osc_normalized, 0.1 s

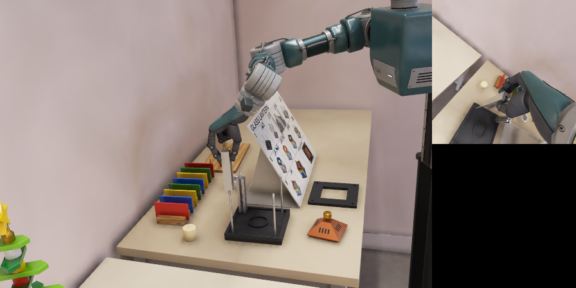R 579 118 249, 0 -1 -100, 92 -38 1, 17, tips 15 30 125, 23 62 126, 6 63 125, -10 43 56, -22 42 51. Base. Camera 676 1216 714, -6 -93 -36, -99 10 -9

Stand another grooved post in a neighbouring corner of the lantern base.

[0.003, 0.002, -0.010, 0.000, 0.000, 0.000, 0.95, 0.000, 0.000, 0.000, 0.000, 0.000, 0.000, 0.000, 0.000, 0.000, 0.000, 0.000, 0.000, 0.000, 0.000, 0.000, 0.000, 0.000, 0.000]
